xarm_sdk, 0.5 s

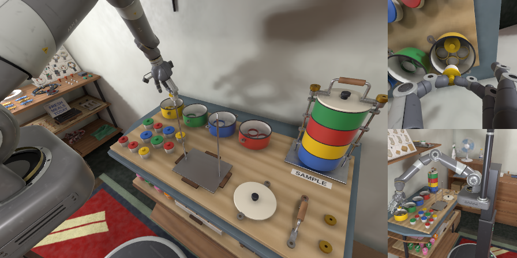R 718 247 141, 23 -7 -97, 34 94 1, 9, tips 0 -20 158, 30 96 176, 0 13 160, -30 96 176. Base. Camera 115 -411 582, 58 52 -62, 60 -79 -11
arm.set_servo_cartesian([718.1, 247.4, 141.2, 179.5, 13.7, 160.1])
arm.set_gripper_position(50)
arm.move_thumb(0.0, -19.6, 157.6)
arm.move_index(30.3, 95.9, 175.6)
arm.move_middle(0.0, 12.6, 159.9)
arm.move_ring(-30.3, 95.9, 175.6)
base.move(0.0, 0.0, 0.0)

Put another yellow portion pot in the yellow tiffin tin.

arm.set_servo_cartesian([731.5, 244.8, 139.2, 179.2, 14.6, 160.1])
arm.set_gripper_position(0)
arm.move_thumb(0.0, -14.7, 155.9)
arm.move_index(30.3, 95.5, 175.8)
arm.move_middle(0.0, 4.7, 156.2)
arm.move_ring(-30.3, 95.5, 175.8)
base.move(-0.2, 0.0, 0.0)
